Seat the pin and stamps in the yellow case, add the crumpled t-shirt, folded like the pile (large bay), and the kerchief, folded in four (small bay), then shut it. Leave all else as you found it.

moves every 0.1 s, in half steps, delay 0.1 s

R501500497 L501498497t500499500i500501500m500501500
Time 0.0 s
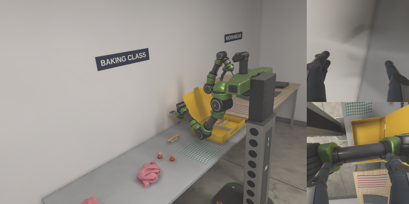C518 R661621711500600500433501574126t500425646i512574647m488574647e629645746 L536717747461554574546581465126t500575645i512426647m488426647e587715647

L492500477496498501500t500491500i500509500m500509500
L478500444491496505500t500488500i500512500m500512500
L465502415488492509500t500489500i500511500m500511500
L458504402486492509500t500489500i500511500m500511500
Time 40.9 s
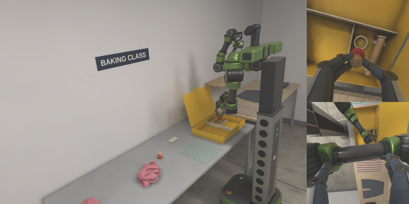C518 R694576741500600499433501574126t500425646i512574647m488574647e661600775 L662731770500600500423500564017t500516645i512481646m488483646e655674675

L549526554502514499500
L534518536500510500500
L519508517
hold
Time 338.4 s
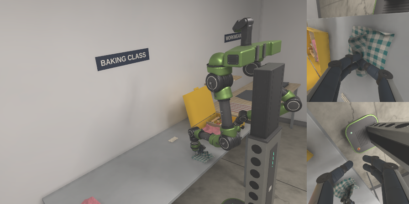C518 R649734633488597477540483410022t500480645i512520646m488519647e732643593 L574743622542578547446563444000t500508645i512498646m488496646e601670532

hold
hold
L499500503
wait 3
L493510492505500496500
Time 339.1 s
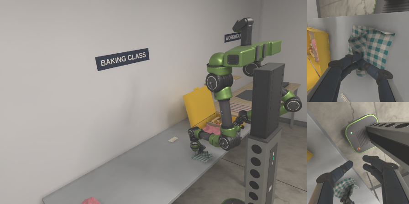C518 R649734633488597477540483410022t500480645i512520646m488519647e732643593 L574743622542578547446563444000t500508645i512498646m488496646e600670533

L486522486510500492500
L481530482513500489500
L481530482513500489500
L485528482513500489500
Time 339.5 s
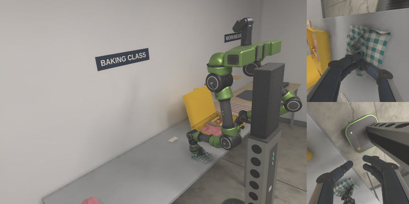C518 R649734633488597477540483410022t500480645i512520646m488519647e732643593 L572746620546573551449568447000t500508645i512498646m488496646e602670533

L488526485511500490500
L490522489511500490500
L491518493510500492500
L494512496507500495500
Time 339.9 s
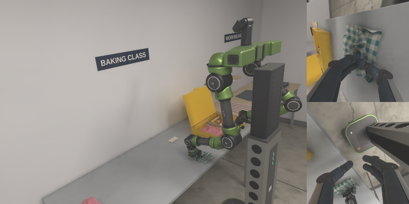C518 R649734633488597477540483410022t500480645i512520646m488519647e732643593 L569751618551565556454576453000t500508645i512498646m488496646e604670536

hold
L499502498502500499500
hold
hold
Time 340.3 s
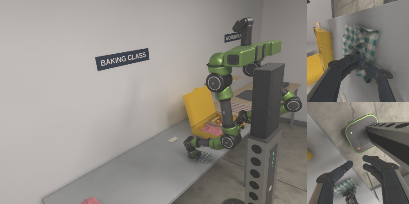C518 R649734633488597477540483410022t500480645i512520646m488519647e732643593 L569752618551564557455577455000t500508645i512498646m488496646e604670537

hold
Lt500479488i500516491m500517491
L500498500t500486492i500509494m500510494
Lt500501498i500494499m500495499
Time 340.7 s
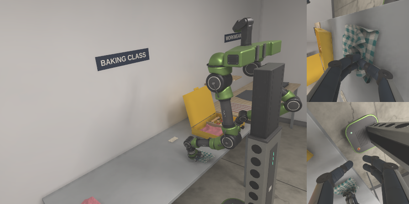C518 R649734633488597477540483410022t500480645i512520646m488519647e732643593 L569752618551564557455577455000t500508645i512498646m488496646e604670537

Lt500512501i500488500m500485500
Lt500514502i500482501m500484501
Lt500512502
Lt500505501i500492501
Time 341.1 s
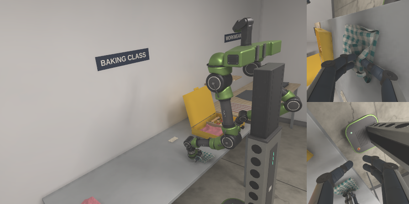C518 R649734633488597477540483410022t500480645i512520646m488519647e732643593 L569752618551564557455577455021t500520645i512483646m488481646e604670537

Lt500501500m500499500
hold
L499498498
hold
L499496496
hold
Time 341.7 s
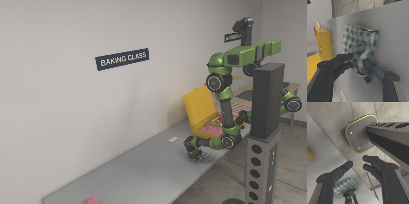C518 R649734633488597477540483410022t500480645i512520646m488519647e732643593 L569751617551564557455577455024t500521646i512480647m488480646e605670537

L497496497
L497498497
L494496496
L494498494
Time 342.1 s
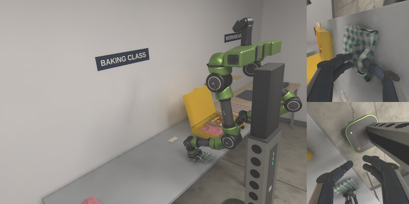C518 R649734633488597477540483410022t500480645i512520646m488519647e732643593 L569751617551564557455577455024t500521646i512480647m488480646e605670537

L493496492
L493498492
hold
hold
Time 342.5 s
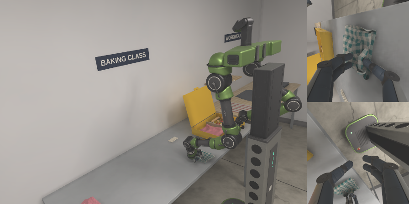C518 R649734633488597477540483410022t500480645i512520646m488519647e732643593 L567750616551564557455577455024t500521646i512480647m488480646e605670537

hold
L495500493
L490500489
L486498484
L483498483
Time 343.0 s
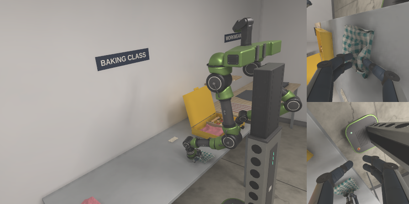C518 R649734633488597477540483410022t500480645i512520646m488519647e732643593 L566750614551564557455577455024t500521646i512480647m488480646e606670537

L482498479
L482498479
L482496479498500501500
L482492479495500504500
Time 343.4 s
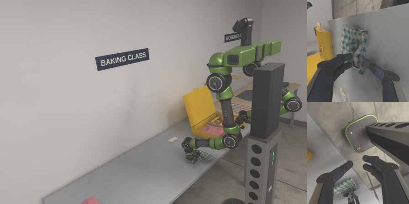C518 R649734633488597477540483410022t500480645i512520646m488519647e732643593 L564750611551564557455577455024t500521646i512480647m488480646e607670538

L483480483492500507500
L486466486490500508500
L494452494487500511500
L499446498486498514500
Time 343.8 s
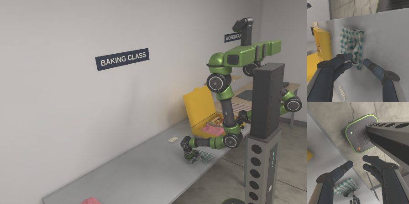C518 R649734633488597477540483410022t500480645i512520646m488519647e732643593 L561747608549567555453574452024t500521646i512480647m488480646e608670538

L503460501489498510500
hold
L500494500498500501500
R498500501
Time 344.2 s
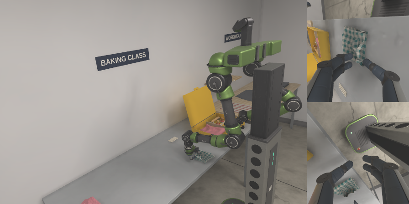C518 R649734633488597477540483410022t500480645i512520646m488519647e732643593 L561740608544574551449567447024t500521646i512480647m488480646e609669535

hold
R498498501 L500498500
R500488500e499490496 L500490500e498490501
R500472500e499474496 L500474500e498474501
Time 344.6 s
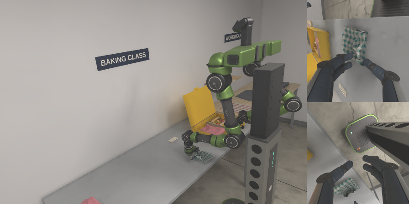C518 R649733633488597477540483410022t500480645i512520646m488519647e732643592 L561740608544574550449567447024t500521646i512480647m488480646e609669535

R500458500e499458498 L500458500e498458501
R500454500e500452500 L500454500e498452501
R500462500e500460500 L500462500e498460501
hold
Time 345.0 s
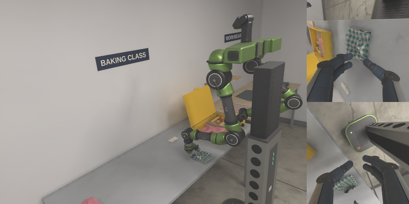C518 R649727633488597477539483410022t500480645i512520646m488519647e732638592 L561734608545574550449567447024t500521646i512480647m488480646e609663535

hold
hold
L501498504498500501500t500501500i500499500m500499500
L517502517489500506500t500504500i500496500m500496500
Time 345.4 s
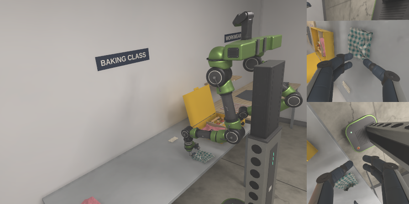C518 R649725633488597477540483410022t500480645i512520646m488519647e732635592 L561731608545574550449567447024t500521646i512480647m488480646e609660535

L531508533481500511500
L544512546475500513500
L546512551474498516500
L549512553472498517500
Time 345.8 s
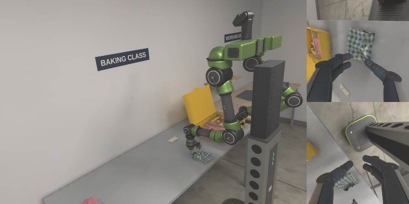C518 R649725633488597477540483410022t500480645i512520646m488519647e732635592 L566733614540582541445557439031t500525646i512476647m488476646e602661533

L549512553472498517500
L551516552473498520500
L553520553473498525500
L555524552473498527500
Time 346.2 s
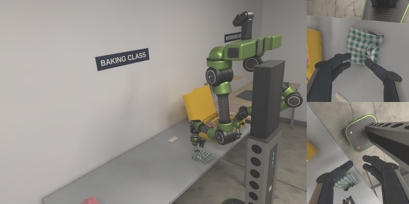C518 R649725633488597477540483410022t500480645i512520646m488519647e732635592 L574736622529592527440540430032t500525646i512476647m488476646e593663540

L558524554474498528500
L558526554474498528500
L554524550473498527500
L536516536481498518500
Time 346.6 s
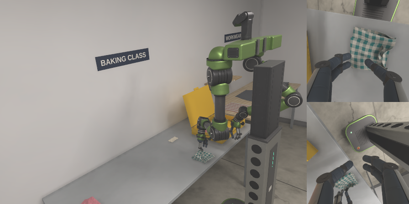C518 R649725633488597477540483410022t500480645i512520646m488519647e732635592 L584741632512599512436516425032t500525646i512476647m488476646e590663557

hold
hold
hold
hold
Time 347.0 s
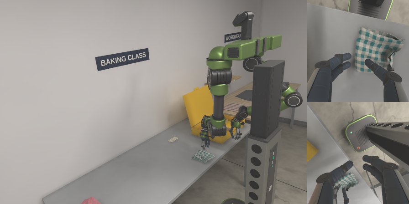C518 R649725633488597477540483410022t500480645i512520646m488519647e732635592 L587742635506600505436508423032t500525646i512476647m488476646e591663562

hold
L502512499499500503500
L502522499498500505500
L502530499496500506500
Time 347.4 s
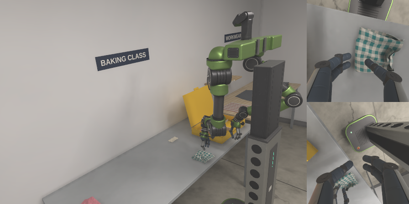C518 R649725633488597477540483410022t500480645i512520646m488519647e732635592 L587743635506600505436508423032t500525646i512476647m488476646e591663562

L501532497494500506500
L501534497494500506500
L501534497494500506500
L501528497
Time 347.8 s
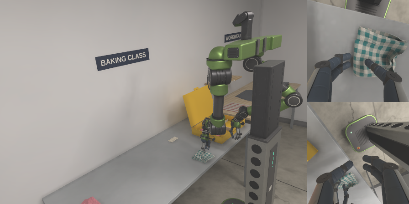C518 R649725633488597477540483410022t500480645i512520646m488519647e732635592 L588749635501600502436502423032t500525646i512476647m488476646e592662568

L501522497
L500518500
L499518498
hold
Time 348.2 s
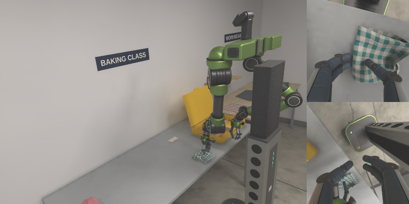C518 R649725633488597477540483410022t500480645i512520646m488519647e732635592 L588753635500600500436500423032t500525646i512476647m488476646e592662570

hold
hold
hold
L497500499t500495500i500505500m500505500
L497500497
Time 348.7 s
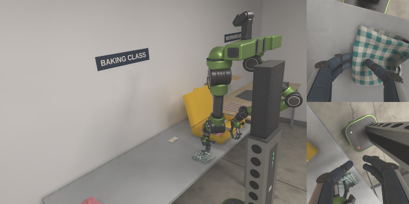C518 R649725633488597477540483410022t500480645i512520646m488519647e732635592 L588754634500600500436500423030t500524646i512477647m488477646e592662570

Lt500495500i500505500
L496500495t500495500i500505500m500505500
Lt500495500i500505500m500505500
L496500495t500495500i500505500
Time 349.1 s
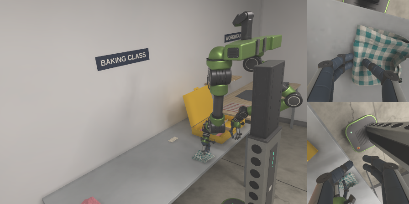C518 R649725633488597477540483410022t500480645i512520646m488519647e732635592 L587754634500600500436500423019t500518646i512482647m488482646e592662570

L498500494t500495500i500505500m500505500
L498500494t500495500i500505500m500505500
Lt500495500i500505500m500505500
Lt500495500i500505500m500505500
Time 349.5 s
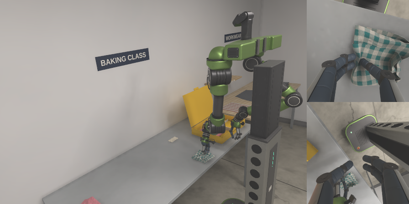C518 R649725633488597477540483410022t500480645i512520646m488519647e732635592 L587754633500600500436500423006t500512646i512489647m488488647e592662569

Lt500495500i500505500m500505500
Lt500494500i500506500m500505500
Lt500494500i500506500m500506500
Lt500498499i500507499m500507499
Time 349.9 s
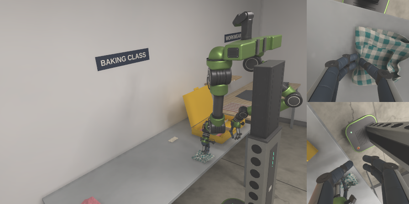C518 R649725633488597477540483410022t500480645i512520646m488519647e732635592 L587754633500600500436500423000t500508647i512492648m488491648e592662569

Li500506499m500508499
Lt500492497i500507497m500506497
Lt500482492i500513494m500511494
Lt500474486i500519490m500517490
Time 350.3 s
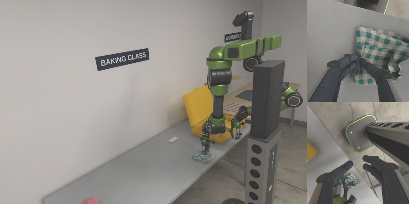C518 R649725633488597477540483410022t500480645i512520646m488519647e732635592 L587754633500600500436500423000t500509647i512493648m488493648e592662569

Lt500473484i500522488m500520489
hold
Li500521489
Lt500475486
L497498499
L497492497502500499500
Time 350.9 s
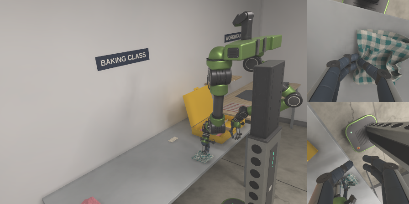C518 R649725633488597477540483410022t500480645i512520646m488519647e732635592 L587754633500600500436500423000t500506646i512494648m488494647e592662569

L496486495503500497500
L496480495505500496500
L496478495504500494500
L495476493506500494500
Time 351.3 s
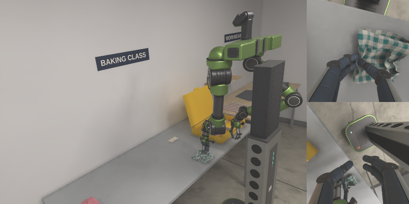C518 R649725633488597477540483410022t500480645i512520646m488519647e732635592 L586751633502600502436503423000t500506646i512494648m488494647e591663565

L493474492506502494500
L492472490508502493500
L492472490508502493500
L492472490507502491500
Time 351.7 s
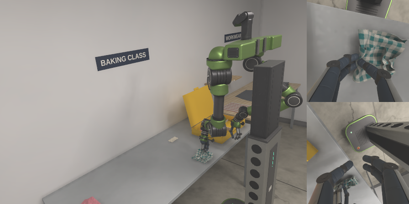C518 R649725633488597477540483410022t500480645i512520646m488519647e732635592 L585747632506600507435509424000t500506646i512494648m488494647e591663559

L492470490507502491500
L491470488507502491500
L491470488508502493500
L490472489508502493500
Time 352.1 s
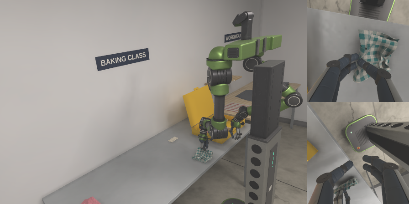C518 R649725633488597477540483410022t500480645i512520646m488519647e732635592 L584742630511599510435515425000t500506646i512494648m488494647e590664555

L490472491508502493500
L490472491507500491500
L490474491507502491500
L494482494
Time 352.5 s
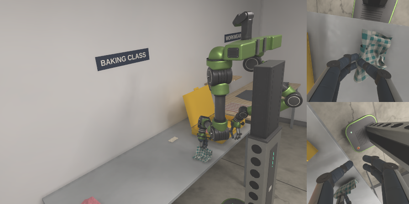C518 R649725633488597477540483410022t500480645i512520646m488519647e732635592 L583737629516598515435522427000t500506646i512494648m488494647e590664549

hold
hold
hold
hold
hold
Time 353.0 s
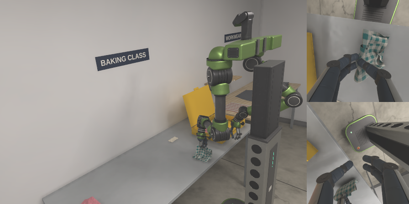C518 R649725633488597477540483410022t500480645i512520646m488519647e732635592 L582736628518597516435524428000t500506646i512494648m488494647e591664547

L489488493503500497500
L480476490507500495500
L472466487508500493500
L471464485508502493500
L471464485508502493500
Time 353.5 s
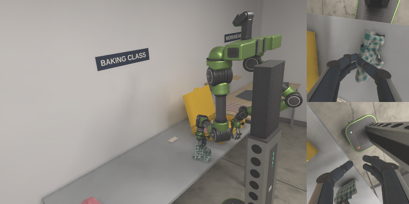C518 R649725633488597477540483410022t500480645i512520646m488519647e732635592 L579732627521596520436529429000t500506646i512494648m488494647e592663543

L471464485508502493500
L468464488506500494500
L465464491504500494500
L463464492504502494500
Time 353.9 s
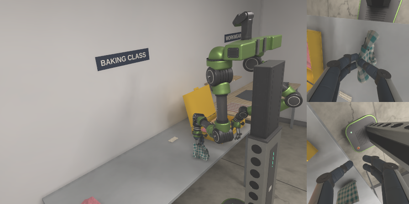C518 R649725633488597477540483410022t500480645i512520646m488519647e732635592 L574726625525594523437534431000t500506646i512494648m488494647e593663541

L463466492505502496500
L463466492505502496500
L463464492505500496500
L463464492505500496500
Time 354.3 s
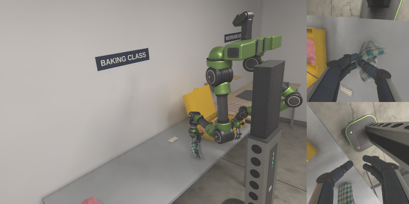C518 R649725633488597477540483410022t500480645i512520646m488519647e732635592 L567719623528592526437538432000t500506646i512494648m488494647e594663541

L463464492503502497500
L463462497503502497500
L461458504503502497500
L459456511504502499500
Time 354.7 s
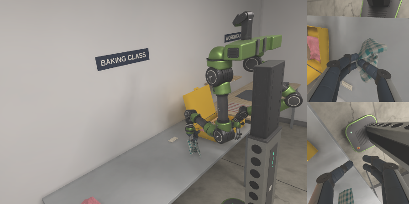C518 R649725633488597477540483410022t500480645i512520646m488519647e732635592 L561712622531591528438542434000t500506646i512494648m488494647e594663543

L462456512504502499500
L475470507502502499500
L486484503
hold
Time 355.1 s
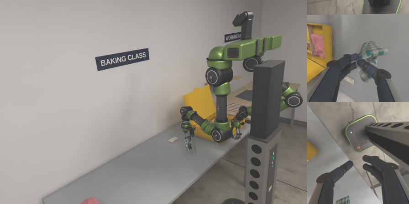C518 R649725633488597477540483410022t500480645i512520646m488519647e732635592 L555706624532590529437543435000t500506646i512494648m488494647e593664547

hold
hold
hold
hold
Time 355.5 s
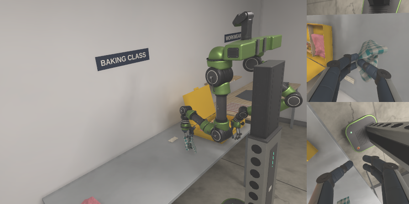C518 R649725633488597477540483410022t500480645i512520646m488519647e732635592 L555706624532590529437543435000t500506646i512494648m488494647e593664547

hold
hold
hold
hold
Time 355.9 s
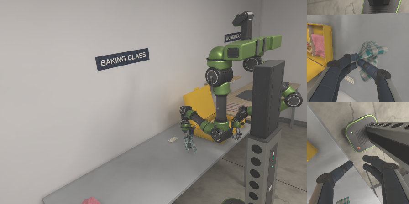C518 R649725633488597477540483410022t500480645i512520646m488519647e732635592 L555706624532590529437543435000t500506646i512494648m488494647e593664547

hold
R481488513505502502500 L505500502503510508500
R464476530508504505500 L509498507508522516500
R451468541511504507500 L512498510510530522500
R448466544513506506500 L512498509511532524500
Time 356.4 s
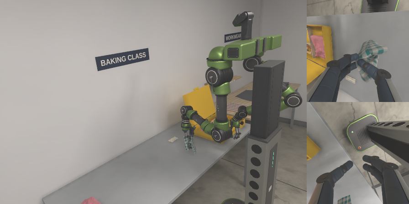C518 R645722636486597480539487409022t500480645i512520646m488519647e731637594 L556706625529591529430541442000t500506646i512494648m488494647e594663545

R448466544513506506500 L512498509511530524500
R446466545513506506500 L512498509511530524500
R446466545513506506500 L512498509511530524500
R448468544513506506500 L512498509511532524500
